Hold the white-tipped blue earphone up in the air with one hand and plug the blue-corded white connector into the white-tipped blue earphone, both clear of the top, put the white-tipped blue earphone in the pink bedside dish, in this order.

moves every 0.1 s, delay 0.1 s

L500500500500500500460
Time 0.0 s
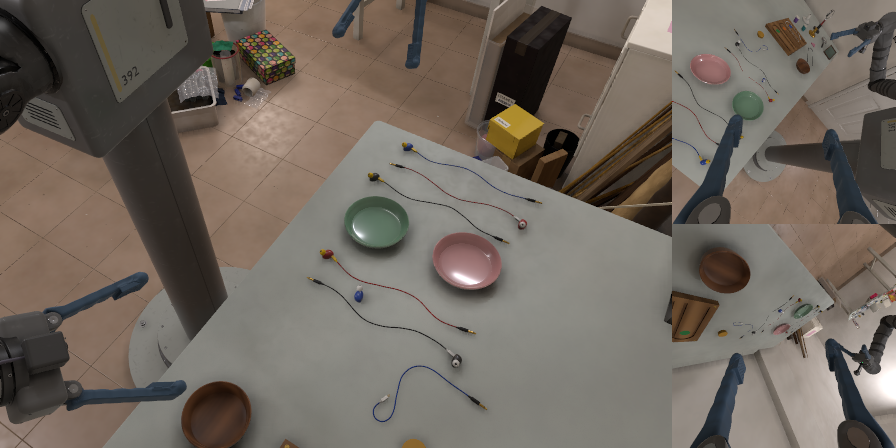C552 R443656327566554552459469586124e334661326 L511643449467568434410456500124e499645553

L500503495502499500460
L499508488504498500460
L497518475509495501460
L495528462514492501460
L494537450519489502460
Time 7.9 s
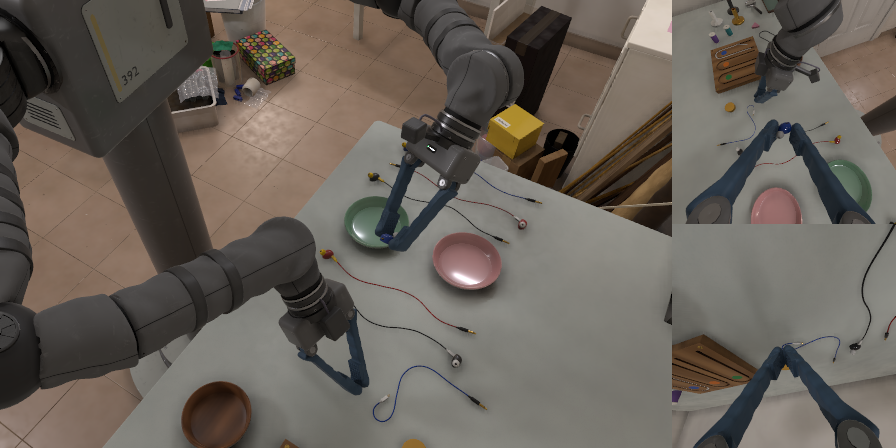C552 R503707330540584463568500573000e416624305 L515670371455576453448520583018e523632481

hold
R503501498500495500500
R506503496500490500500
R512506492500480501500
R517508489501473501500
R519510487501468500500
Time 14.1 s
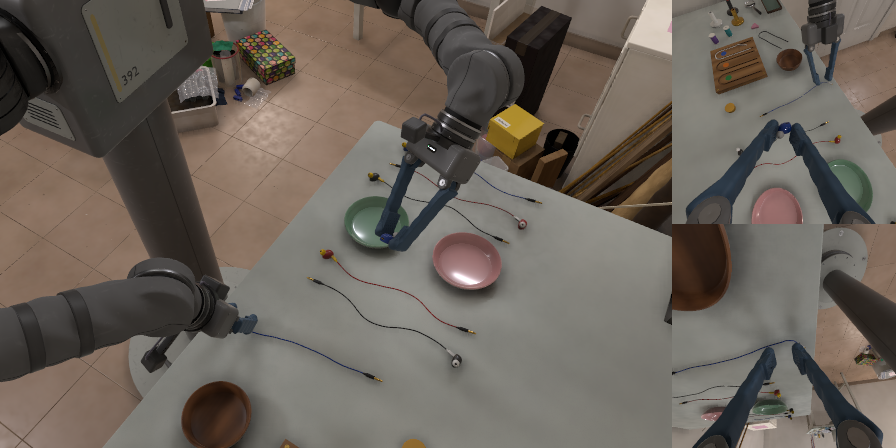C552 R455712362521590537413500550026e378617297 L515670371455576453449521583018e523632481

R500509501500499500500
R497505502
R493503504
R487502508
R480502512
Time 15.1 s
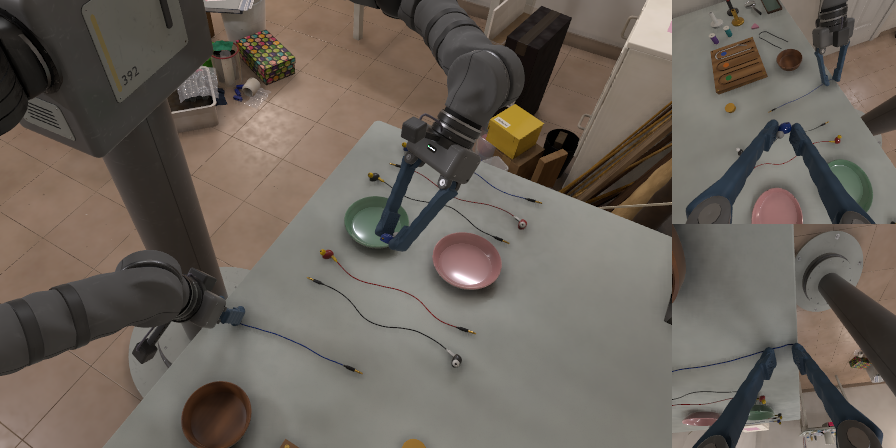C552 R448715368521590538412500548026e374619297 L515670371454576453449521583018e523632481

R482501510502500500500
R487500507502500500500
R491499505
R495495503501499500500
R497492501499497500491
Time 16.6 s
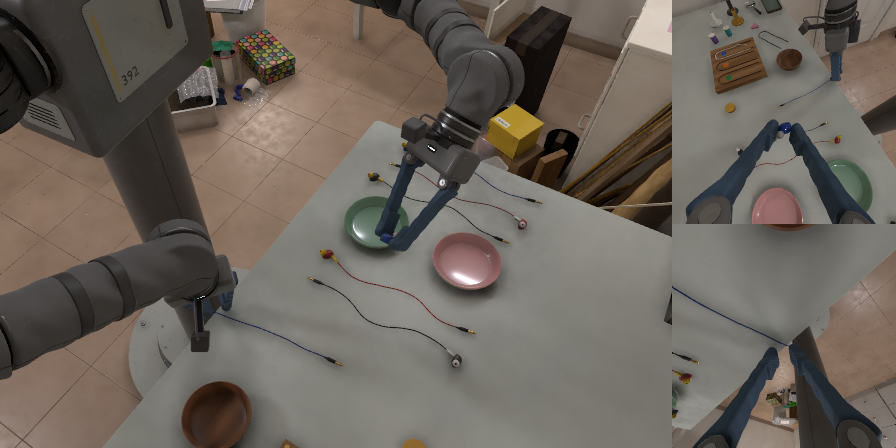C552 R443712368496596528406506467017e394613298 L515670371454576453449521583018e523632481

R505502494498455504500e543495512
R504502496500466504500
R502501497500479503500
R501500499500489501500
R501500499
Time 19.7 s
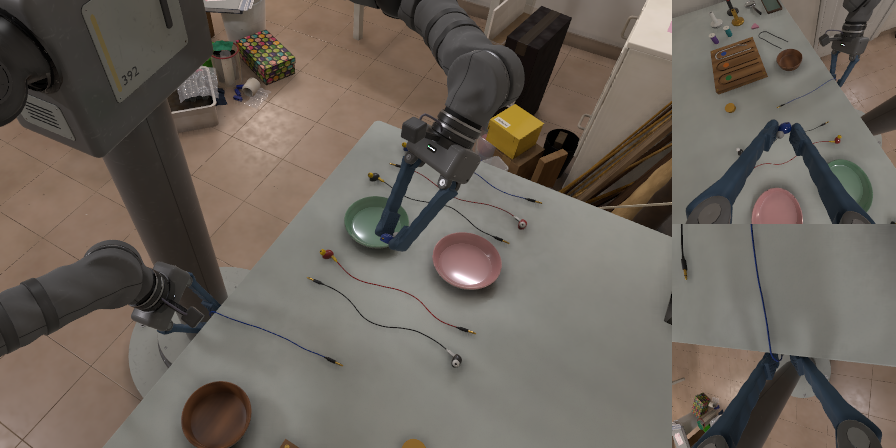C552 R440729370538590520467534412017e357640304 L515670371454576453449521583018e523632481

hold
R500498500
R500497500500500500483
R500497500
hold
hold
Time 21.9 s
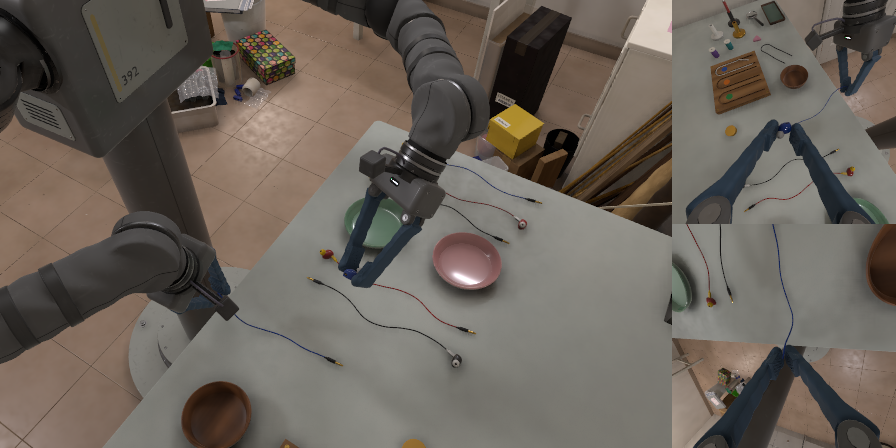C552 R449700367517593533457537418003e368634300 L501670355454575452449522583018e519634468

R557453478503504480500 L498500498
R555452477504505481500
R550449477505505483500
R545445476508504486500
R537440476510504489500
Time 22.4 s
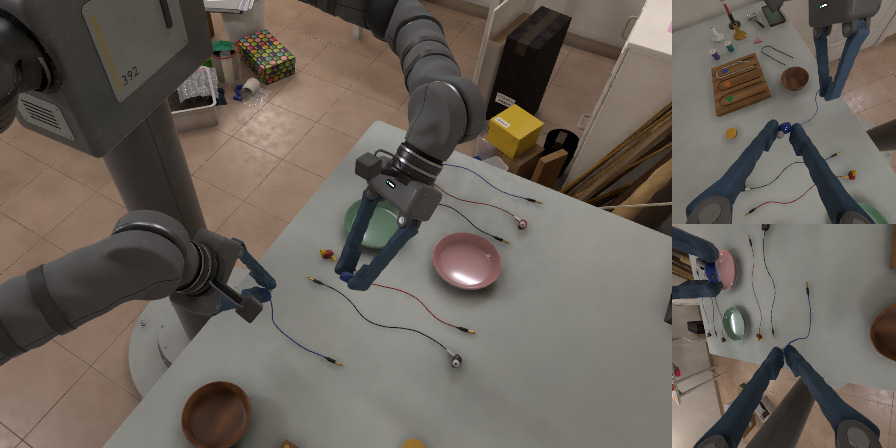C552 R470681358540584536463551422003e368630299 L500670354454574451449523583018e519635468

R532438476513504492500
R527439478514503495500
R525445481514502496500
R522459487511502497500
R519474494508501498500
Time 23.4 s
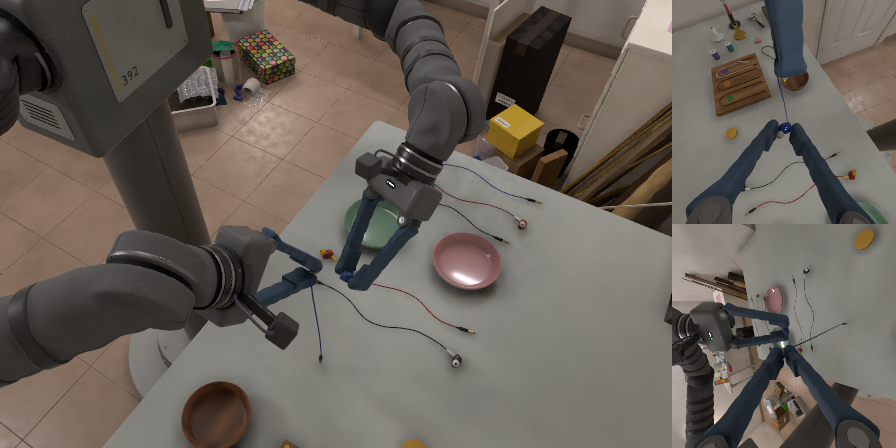C552 R487654349550570551466570438003e375628298 L500670354454574451449523583018e519635468

R501501500500500500500
hold
R500500500
hold
hold
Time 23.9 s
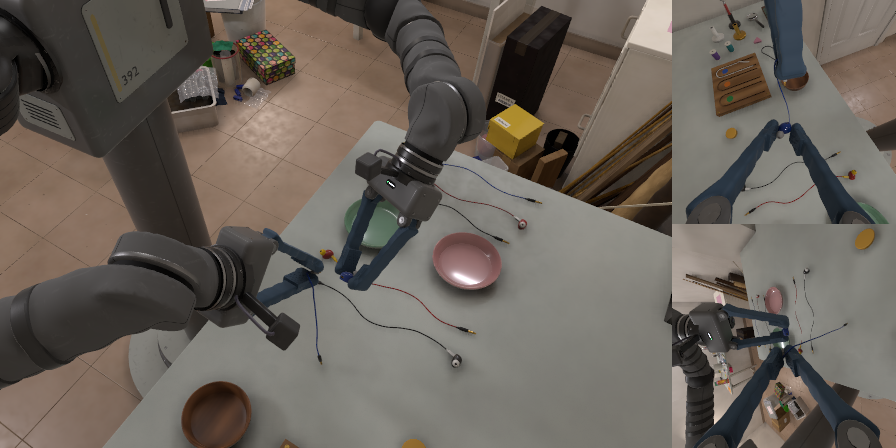C552 R487655349550570551466570438003e375628298 L500670354454574451449523583018e519635468

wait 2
R502504502501500500500
R505508503
R508513506502499500500
R510517507503499500500
R510517508
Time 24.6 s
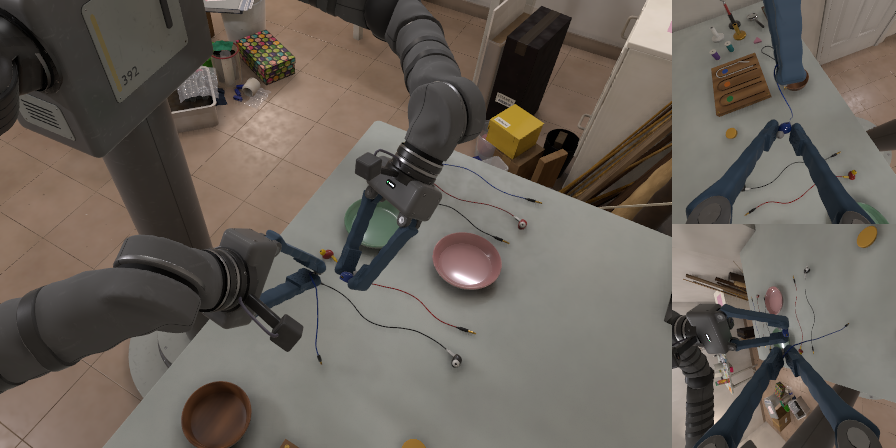C552 R488656350550569552466571438003e376629299 L500670354454574451449523583018e519635468

R509515507
R508511506
R506509505
hold
hold
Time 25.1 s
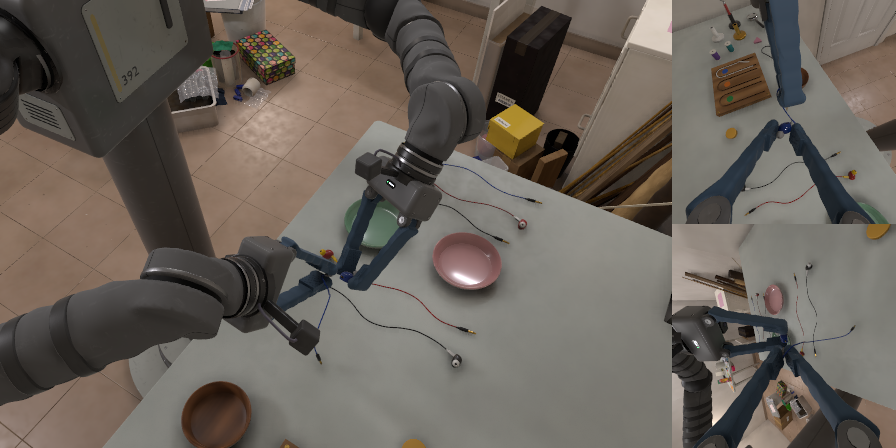C552 R492662353550568554466572440003e379633299 L500670354454574451449523583018e519635468

hold
hold
hold
hold
hold
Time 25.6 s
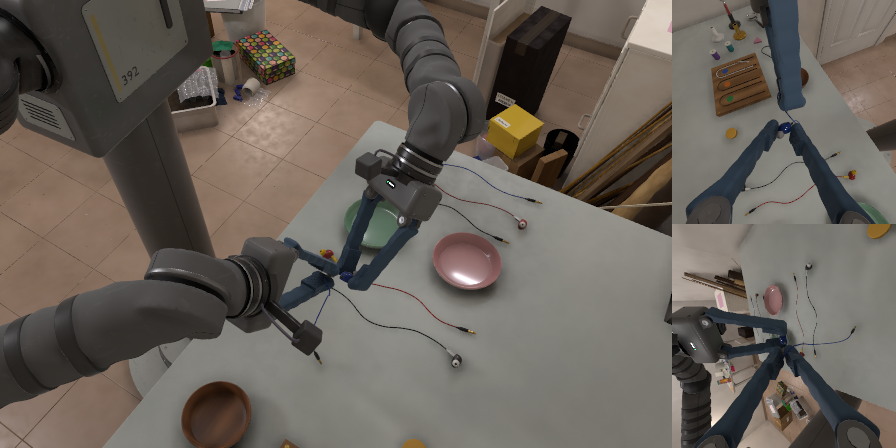C552 R492663353550568554466572440003e380633299 L500670354454574451449523583018e519635468

hold
hold
R502502500501499500500
R503504501
R504506502
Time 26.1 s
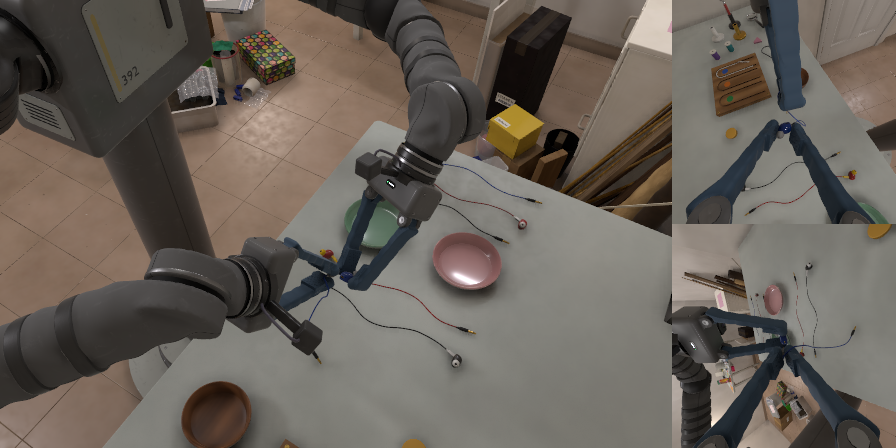C552 R492663353550568554466572440003e380633299 L500670354454574451449523583018e519635468

R505507502
R504506502
R504505502
R503504502
R503503502
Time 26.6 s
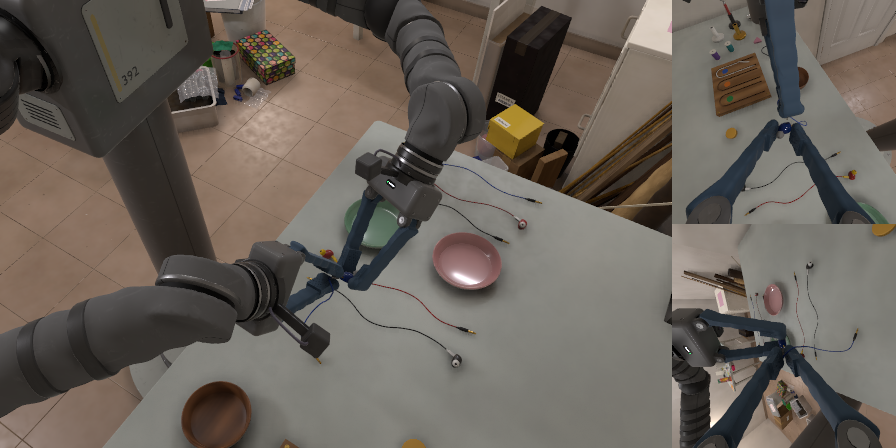C552 R494665354549568555467573440003e381635300 L500670354454574451449523583018e519635468

R503503502
R503504503
R504505503
R504506504
R505507505
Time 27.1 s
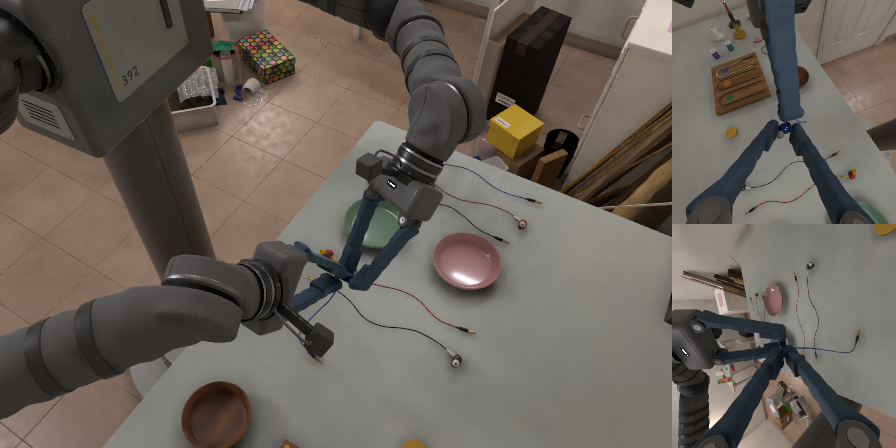C552 R495666354549568555467573440003e382635300 L500670355455575451449523583018e519635468

R505508505
R505507505
R503506504
R501503502
R499501501
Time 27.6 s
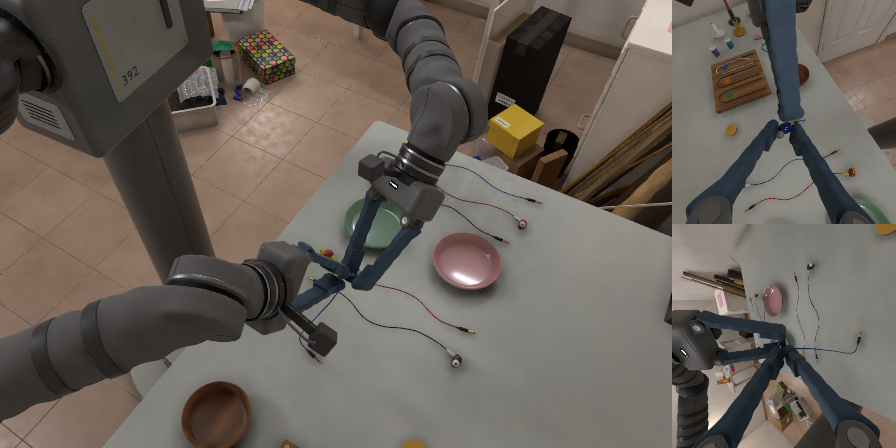C552 R496667355550568554467573440003e383636300 L501671355455575452449523583018e519635468

R497499500
R497498499
R497498499
hold
hold
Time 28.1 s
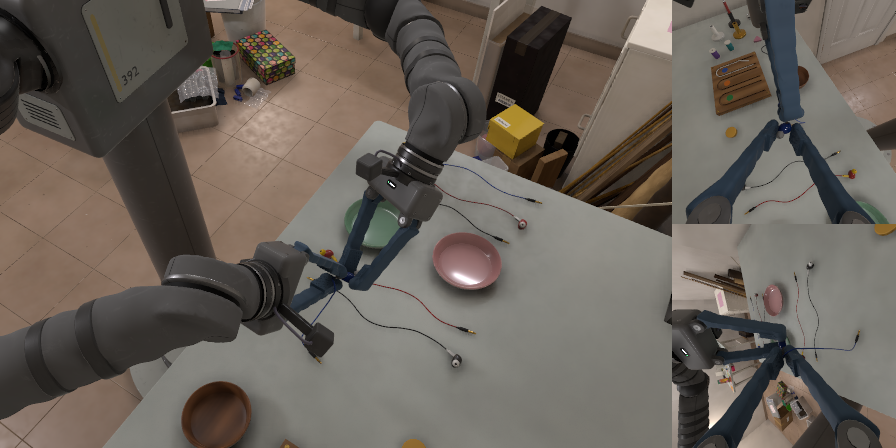C552 R495666354550568555467573440003e382635300 L500670355455575451449523583018e519635468

hold
hold
hold
hold
hold
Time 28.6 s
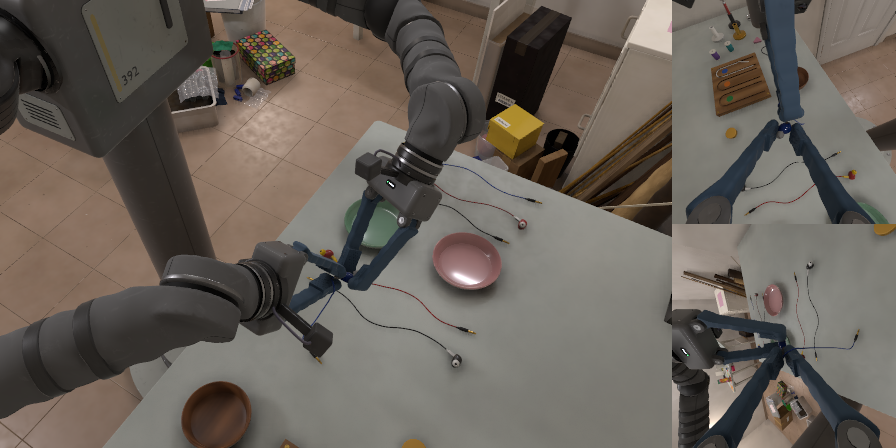C552 R495666354550568555467573440003e382635300 L500670354454575451449523583018e519635468

hold
hold
hold
hold
hold
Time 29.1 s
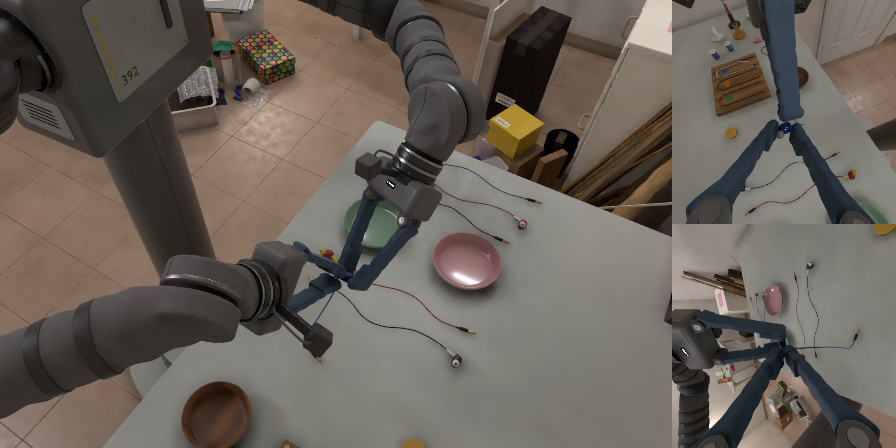C552 R495666354550568555467573440003e382635300 L500670354454575451449523583018e519635468

hold
R499499500
R499498499
R499498499499502498500
R499499499499503497500
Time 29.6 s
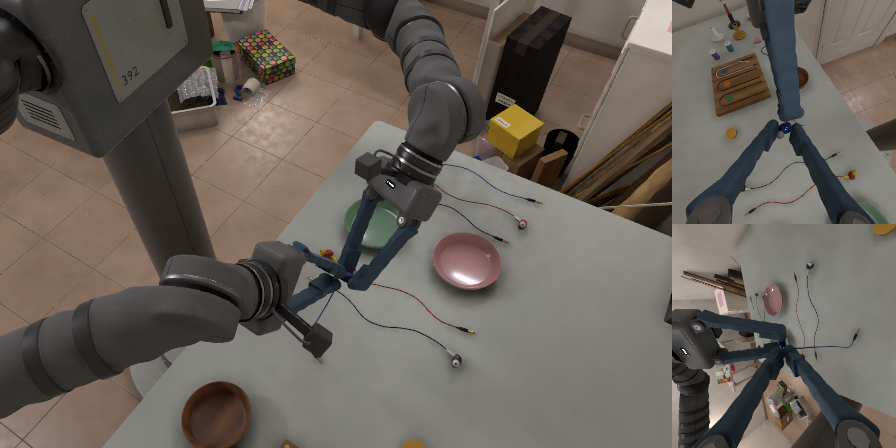C552 R494666354549568555467573440003e382635300 L500670354454574451449523583018e519635468

R500500500499503497500
hold
R500500500
hold
hold
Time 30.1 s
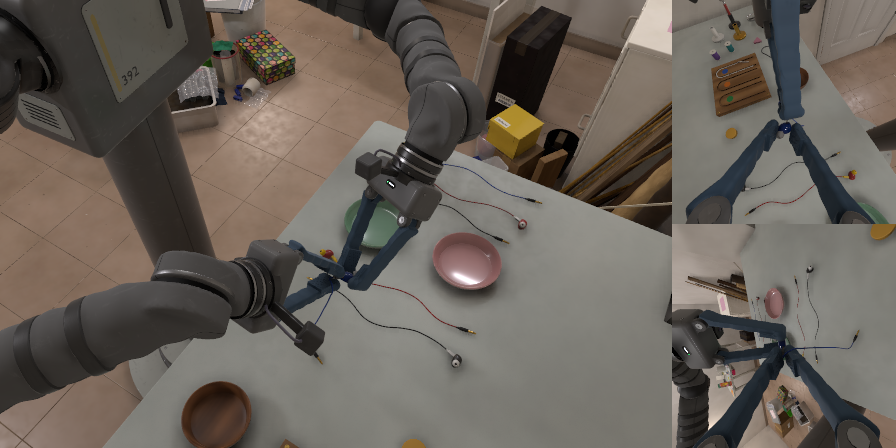C552 R494665354553567552467573440003e380635300 L500670354454574451449523583018e519635468

R501501500499500500500
R502501501
R503502502
R503503503
R504505503
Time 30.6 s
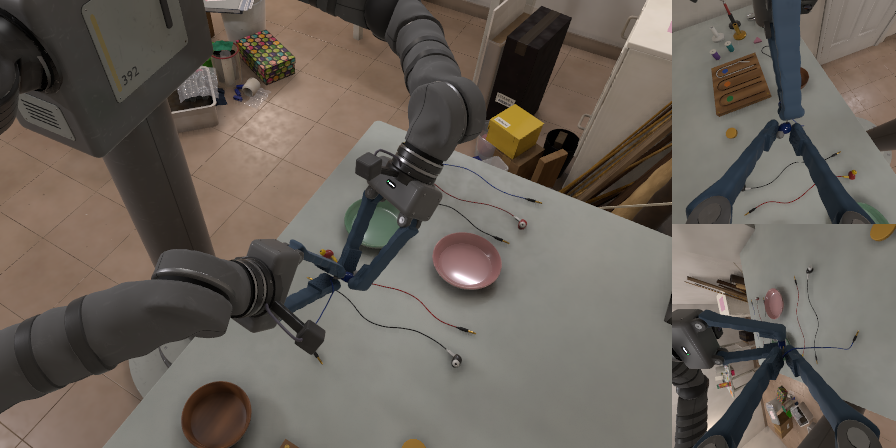C552 R495666354553567552467573440003e380635300 L500670354454575451449523583018e519635468

R505506503
R505507504
R506508504
R505507504
hold
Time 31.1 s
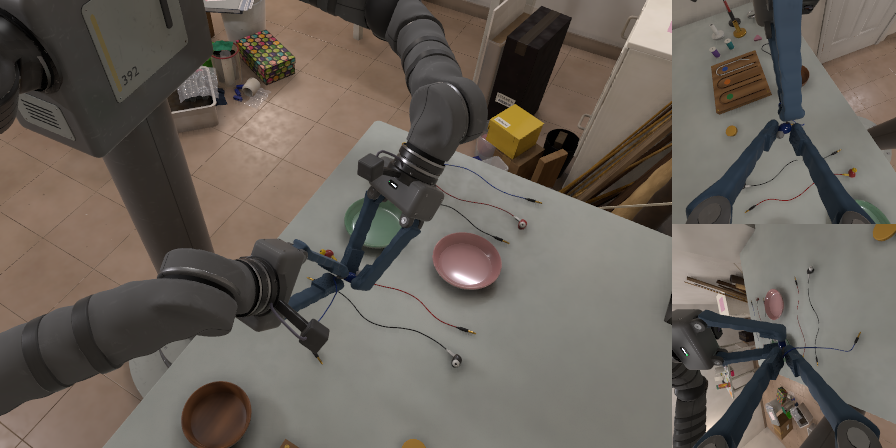C552 R496666355553567552467573440003e381636300 L501670355455575452449523583018e519635468

R501503502
R499501501
R497499500
R496498499
R497498499
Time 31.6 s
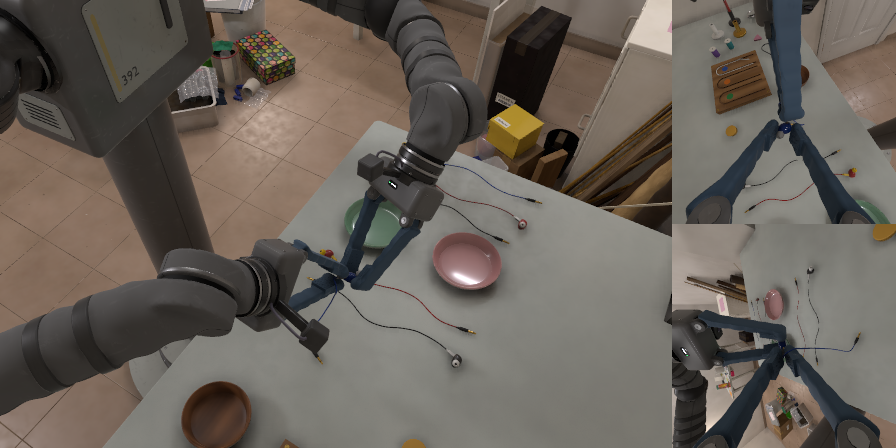C552 R496667355553567552467573440003e381636300 L501670355455575452449523583018e519635468

hold
hold
hold
R500500500499502499500
hold
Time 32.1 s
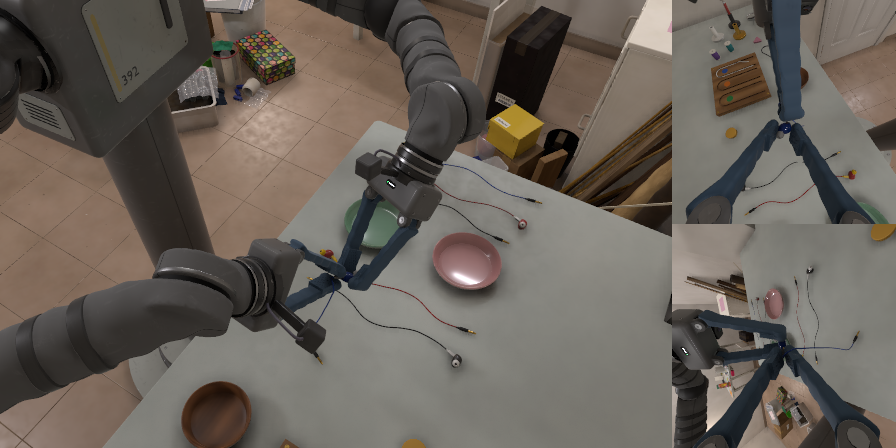C552 R495666354553567552467573440003e380635300 L500670354454575451449523583018e519635468

R500501500499502499500
hold
hold
hold
hold
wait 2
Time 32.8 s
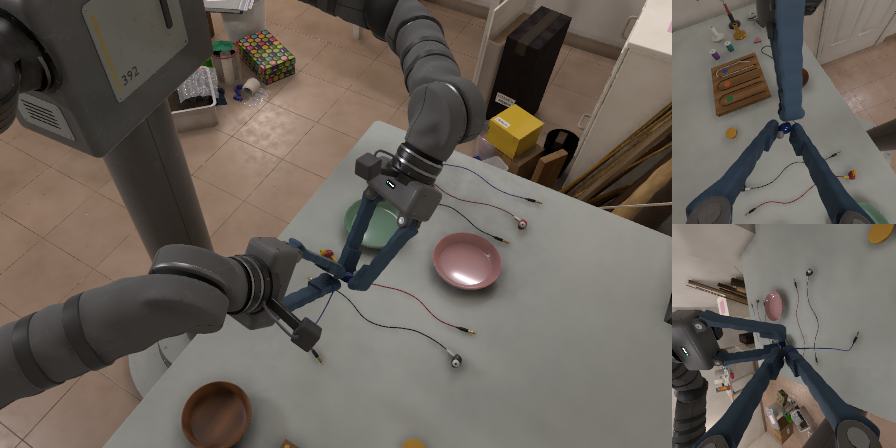C552 R495666354555567550466572440003e379635300 L500670354454575451449523583018e519635468

R501501500
hold
hold
R500499500
R498498499
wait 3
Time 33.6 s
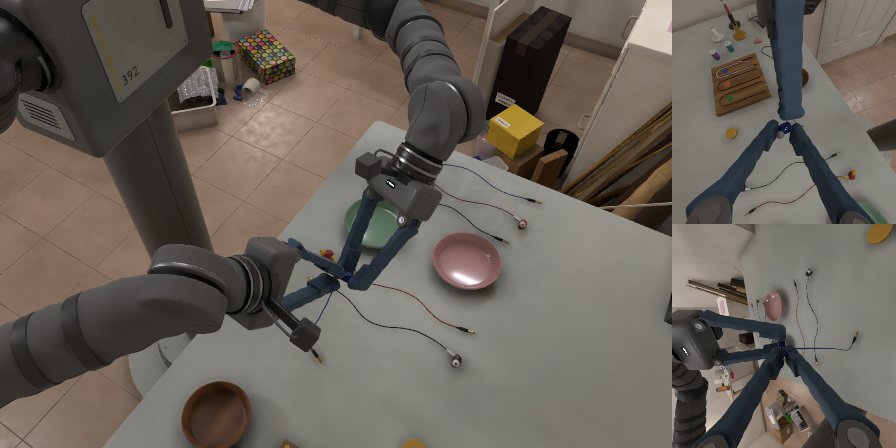C552 R494666354555567550466572440003e379635300 L500670354454574451449523583018e519635468

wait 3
R501501500
hold
R501502501
R501502501
hold
R501501501
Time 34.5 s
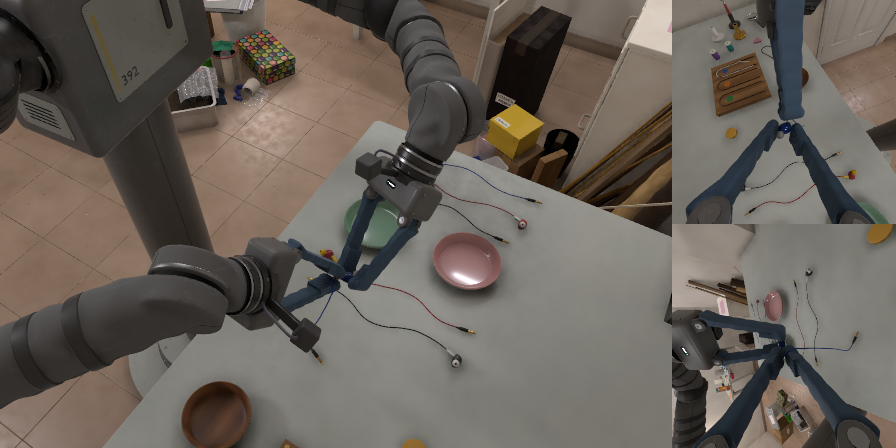C552 R495666354555567550466572440003e379635300 L500670354454575451449523583018e519635468

hold
hold
R500499500
R499498499
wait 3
R500500500
R501501501
hold
hold
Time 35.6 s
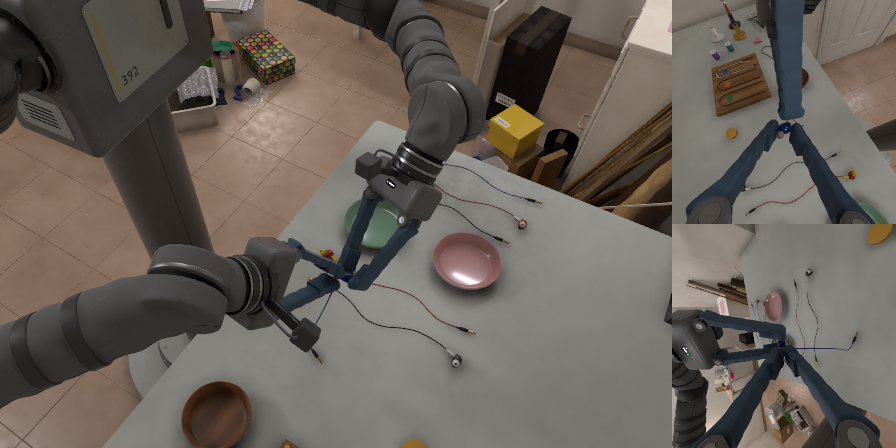C552 R494665354555567550466572440003e379635300 L500670354454574451449523583018e519635468

R501501501
R501501501
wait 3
R501502501
R502503501
R503504502
R503504502
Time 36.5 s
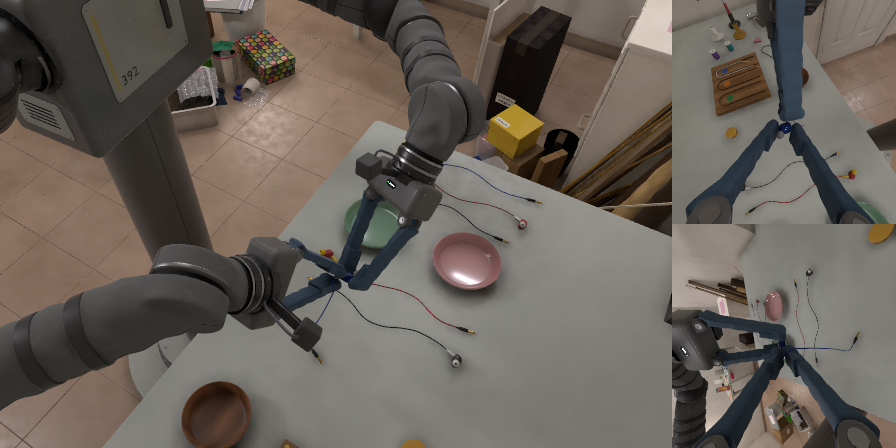C552 R495666354555567550466572440003e379635300 L500670354455575451449523583018e519635468

hold
R502503502
hold
hold
R502503502
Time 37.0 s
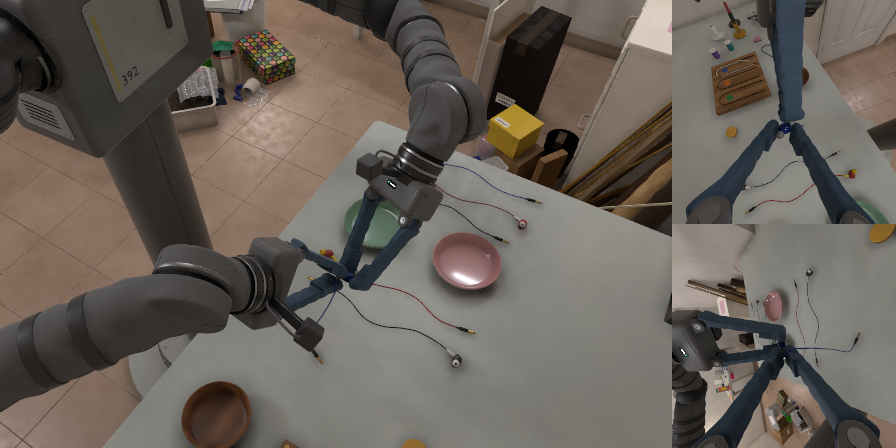C552 R495667355555567550466572440003e380635300 L500670355455575451449523583018e519635468

R503504503
R504505503501500499500
R504506504
hold
R503505503
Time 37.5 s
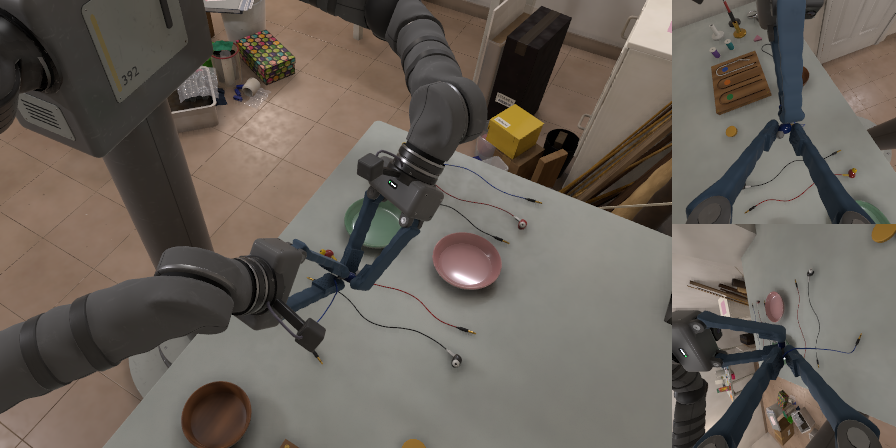C552 R496667355556566550467573440003e380636300 L501670355455575452449523583018e519635468

hold
hold
hold
hold
R500501501
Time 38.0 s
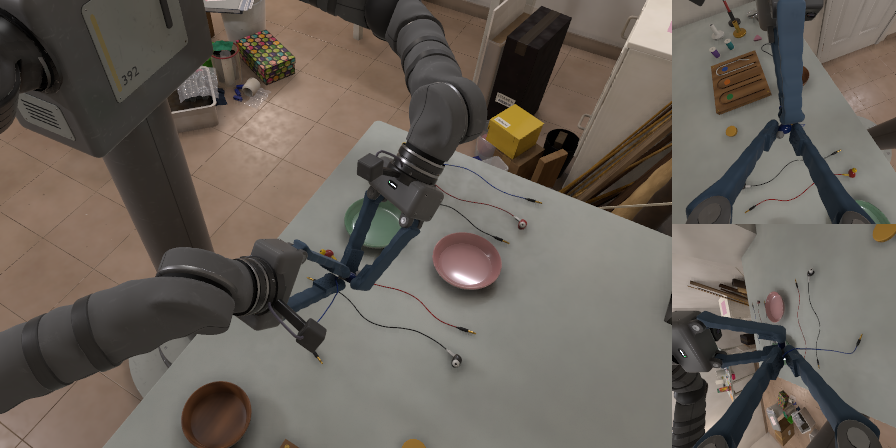C552 R496667355556566550467573440003e380636300 L501670355455575452449523583018e519635468

R498498499499500501500
R496496498
R496496497
R496497498
hold
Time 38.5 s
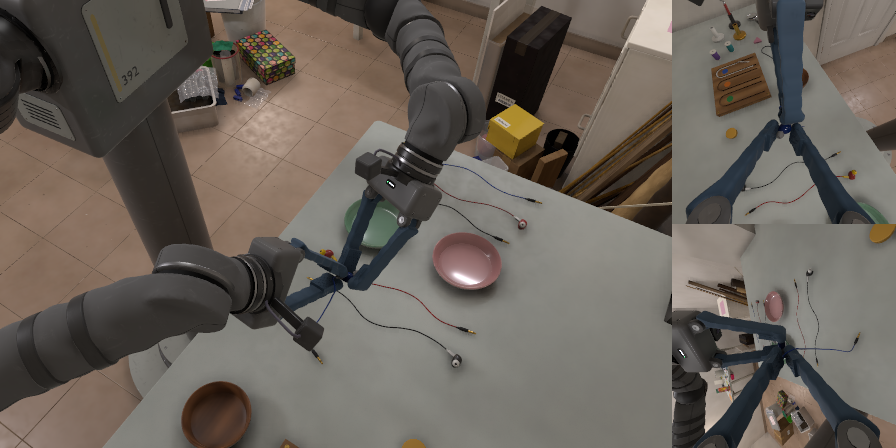C552 R495666355555567550466572440003e380636300 L500669354454574451449523583018e519635468

hold
hold
hold
R499499499500500500520
hold
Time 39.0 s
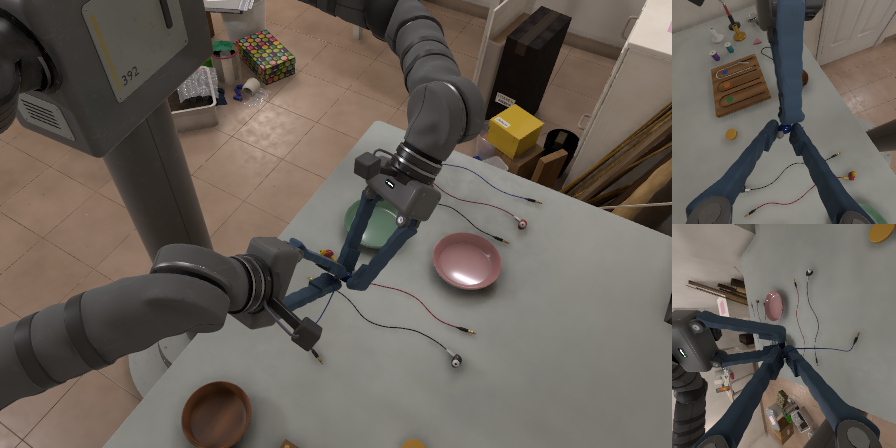C552 R495666355555567550466572440003e379635300 L500669354454574451449523583018e519635467

hold
hold
hold
hold
R499499500
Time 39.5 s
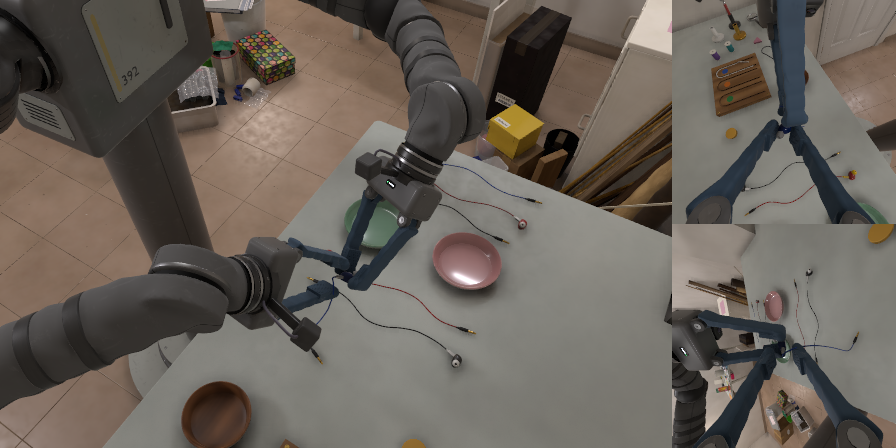C552 R495666354555567550466572440026e379635300 L500670354454574451449523583018e519635468

R495497500
R489495499
R481492497500501500500
R475491490500503500500 L501497501501498500500
R472491479500506500500 L502491502503494500500
R471493464500510500500 L504482505505488500500
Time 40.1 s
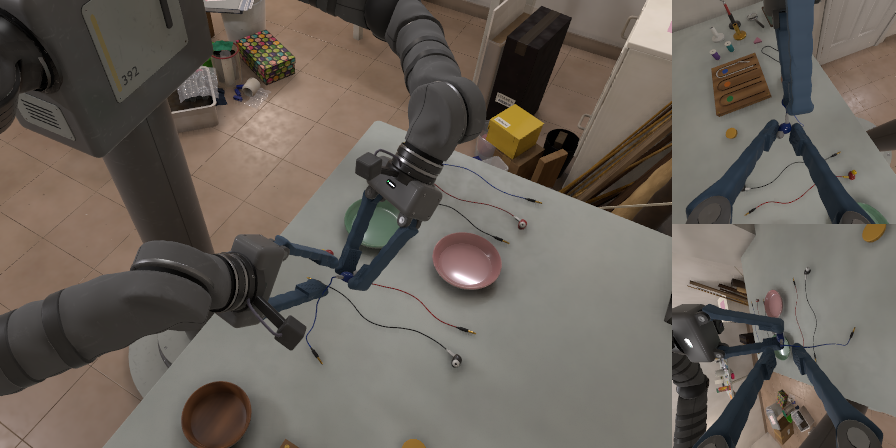C552 R490664353556567549466572440026e374632299 L500670354454574451449523583018e519635468

R472495450500514500500 L506470509507480501500
R473498441500516501500 L509462514509473501500
R476499437500517500500 L513458520510468502500
R479499442500516500500 L518461528510465503500
R484499453500513500500 L524469539509463503500
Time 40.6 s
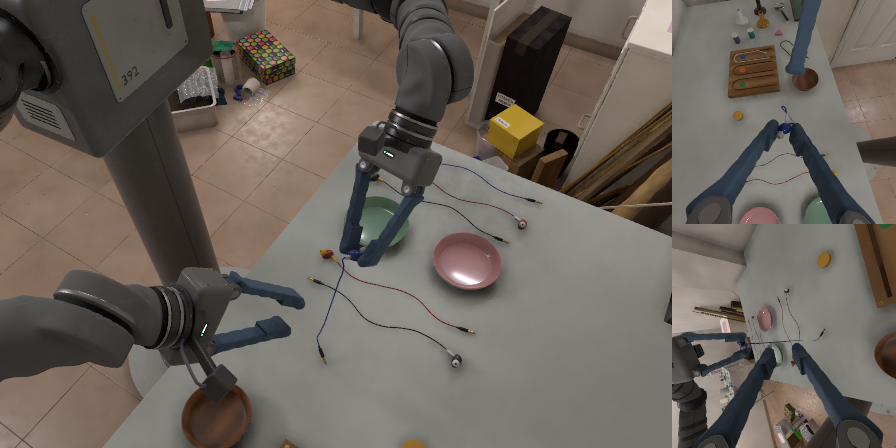C552 R479662335563567539456572447026e355621301 L503659358467579448428515568018e522628473

R489499467500509500500 L529479549507461504500e510488548
R494500481 L534488558506461504500e508495557
L537494564504461504500
R499500497500501500500 L539497567503461504500
L539500567501462504500
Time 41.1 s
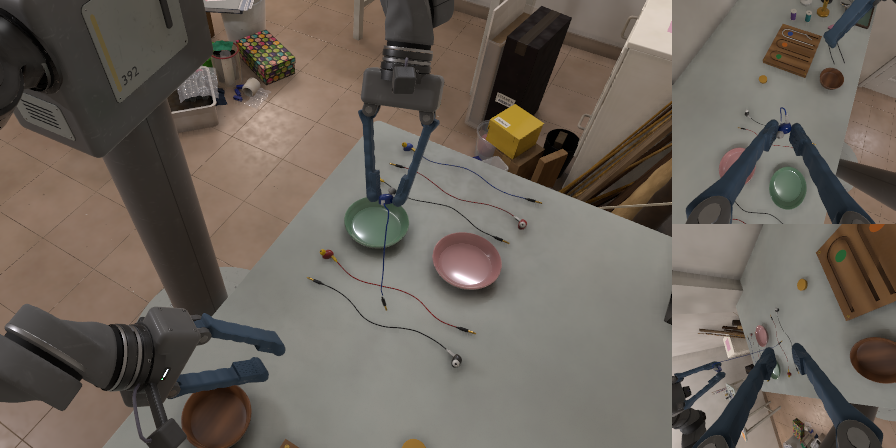C552 R475662322568567531450573453026e347615303 L514650377492583445403507524018e526623492

L539503563500463504500
L538510555501467504500
L535521541503473504500
L532535525506480504500
L530548508509487504500
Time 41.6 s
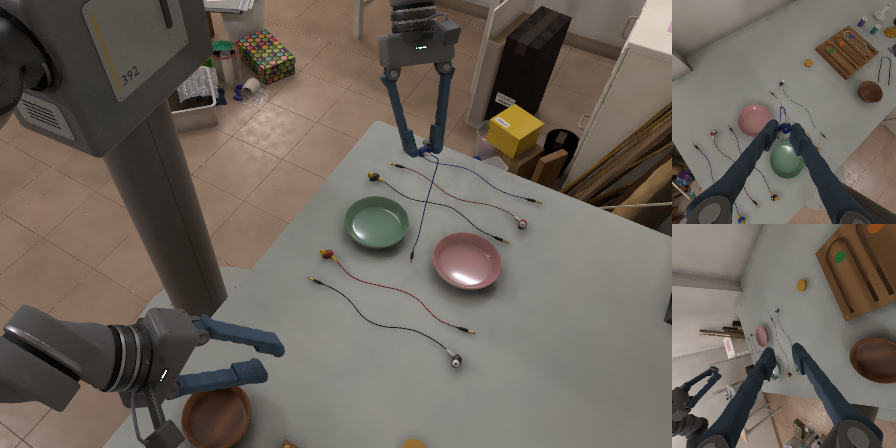C552 R475662322568567531450573453026e347614303 L528651399512583446402502480018e524624514

L528558496511492504500
L526564489513495504500
L525566487513496504500
L525566486513496504500
L525564487513496504500
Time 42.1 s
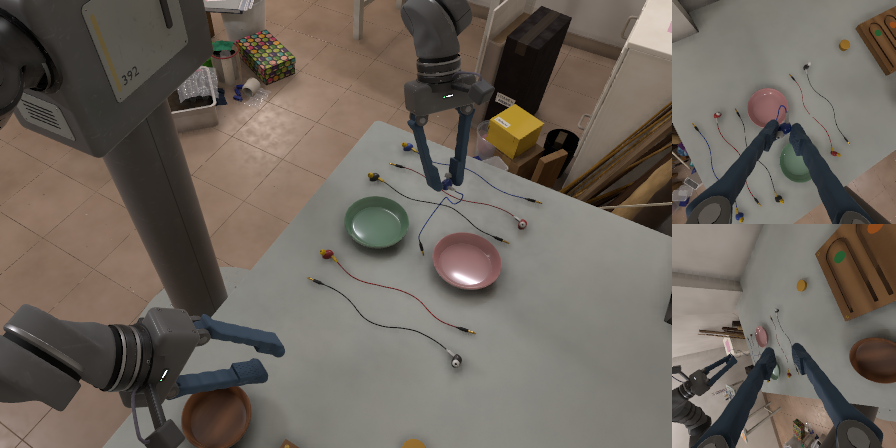C552 R475662322568567530449572453026e347615303 L540674400514591461406499465018e524629507

L523562487512497504500
L521554489511497503500
L516543491509498502500
L512530493506499501500
hold
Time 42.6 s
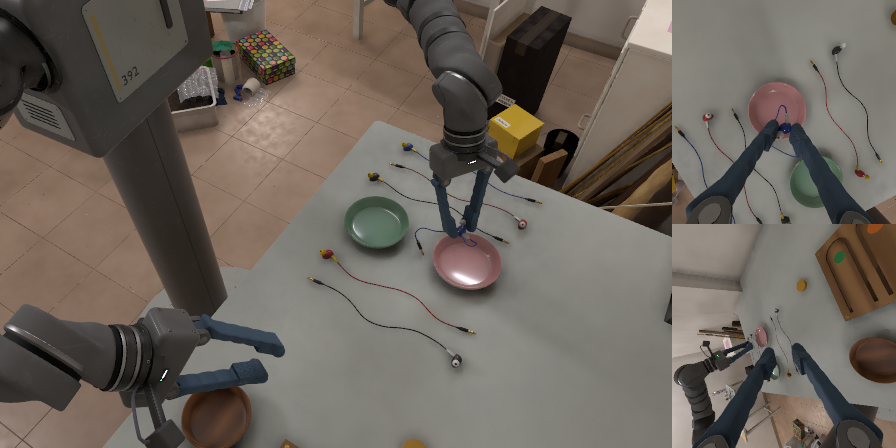C552 R475662322568567530449572453026e347615303 L549696396510597477408500460018e524634492

hold
hold
L500501500
hold
L500500500500499500500
